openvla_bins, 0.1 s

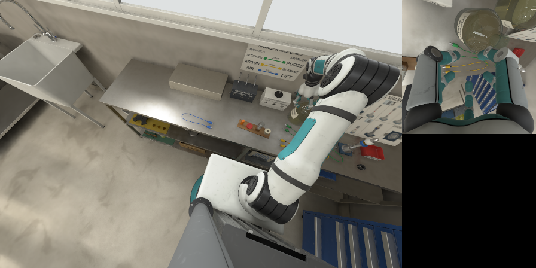R 635 -190 814, 38 51 77, 44 63 -64, 65, tips 0 -41 146, 39 -12 147, 24 33 147, -24 33 146, -39 -12 147. Base. Camera 909, 0 -40 -92

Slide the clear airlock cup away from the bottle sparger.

112 135 131 127 127 125 105 128 128 128 128 128 128 128 128 128 128 128 128 128 128 128 128 128 128
